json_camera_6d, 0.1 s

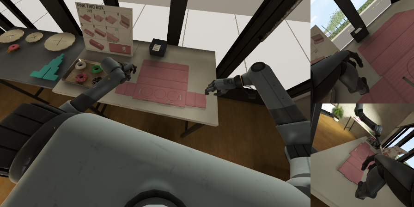R 343 -59 649, -20 39 90, -97 -21 -12, 21, tips 17 20 107, 26 72 109, 6 44 75, -13 40 67. L -167 -195 734, 4 38 92, -34 87 -35, 18, tips 18 -22 108, 26 -70 108, 6 -44 73, -13 -40 66. Base. Head 19 64. Camera 613, 0 -44 -90
{"right": {"position": [0.343, -0.059, 0.649], "rotation": [-0.147, 0.895, -0.422, -0.970, -0.215, -0.118], "gripper": 0.021, "thumb": [0.017, 0.020, 0.107], "index": [0.026, 0.072, 0.109], "middle": [0.006, 0.044, 0.075], "ring": [-0.013, 0.040, 0.067]}, "left": {"position": [-0.167, -0.195, 0.734], "rotation": [0.938, 0.306, -0.163, -0.344, 0.873, -0.346], "gripper": 0.018, "thumb": [0.018, -0.022, 0.108], "index": [0.026, -0.070, 0.108], "middle": [0.006, -0.044, 0.073], "ring": [-0.013, -0.040, 0.066]}, "base": [0.000, 0.000, 0.000], "head": [0.329, 1.119]}

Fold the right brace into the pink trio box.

{"right": {"position": [0.343, -0.059, 0.650], "rotation": [-0.147, 0.895, -0.422, -0.970, -0.215, -0.117], "gripper": 0.021, "thumb": [0.017, 0.020, 0.107], "index": [0.026, 0.072, 0.109], "middle": [0.006, 0.044, 0.074], "ring": [-0.013, 0.040, 0.066]}, "left": {"position": [-0.180, -0.185, 0.730], "rotation": [0.844, 0.470, -0.257, -0.532, 0.795, -0.292], "gripper": 0.020, "thumb": [0.017, -0.020, 0.108], "index": [0.026, -0.072, 0.109], "middle": [0.006, -0.044, 0.075], "ring": [-0.013, -0.040, 0.067]}, "base": [0.000, 0.000, 0.000], "head": [0.329, 1.119]}
